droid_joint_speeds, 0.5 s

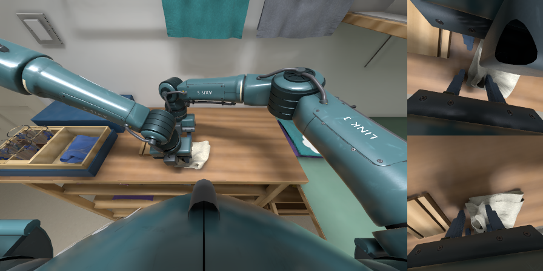R joints 91 -5 -102 66 -74 86 70, 427 81 18, -21 -5 -98, 0 -100 5, 46. L joints 113 27 -125 128 -103 57 -78, 362 86 17, 21 -5 -98, 0 -100 5, 46. Torso joints 320. Base. Head 0 48. Camera 108 0 426, 67 0 -74, 0 -100 0

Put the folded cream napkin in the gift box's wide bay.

[-0.02, 0.00, -0.01, 0.00, -0.01, -0.02, 0.00, 0.58, -0.02, -0.01, -0.01, -0.02, -0.03, -0.01, 0.01, 0.58, 0.000, 0.000, 0.000, 0.000, 0.00, 0.00]
